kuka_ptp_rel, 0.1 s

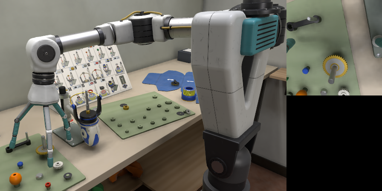R joints 89 -8 -95 68 -89 76 33, 458 283 34, -4 17 -99, -73 -67 -8, 175, tips 0 -96 200, 86 50 198, -83 48 200. Torso joints 300. Camera -204 550 486, 63 -67 -39, -73 -69 1

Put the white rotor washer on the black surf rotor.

PTP_REL {A1 -0.03, A2 -0.27, A3 0.02, A4 -0.41, A5 0.03, A6 0.02, A7 -0.14}
SET_index({index_x 0.0, index_y 0.0, index_z 1.0})
